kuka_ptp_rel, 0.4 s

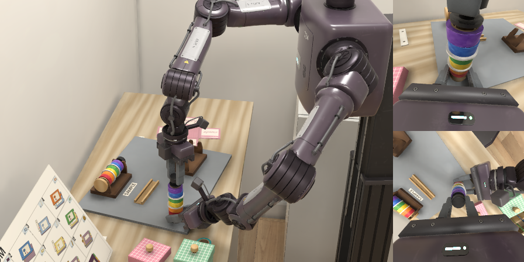R joints 92 -8 -110 67 -72 9 132, 480 88 154, 0 0 -100, -56 83 0, 30. L joints 55 47 -121 95 29 -12 -115, 479 89 26, 64 -58 -50, -67 -74 0, 42. Torso joints 820. Base. Camera 518 1576 1171, -5 -86 -50, -100 6 1

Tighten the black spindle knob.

R: PTP_REL {A1 -3.99, A2 0.78, A3 5.63, A4 -1.91, A5 -4.16, A6 -5.55, A7 26.89}
R: GRIP(28.8)
L: PTP_REL {A1 -0.16, A2 -0.17, A3 -0.02, A4 -0.33, A5 0.13, A6 0.12, A7 0.05}
L: GRIP(32.6)
SET_torso({t1 1.4})
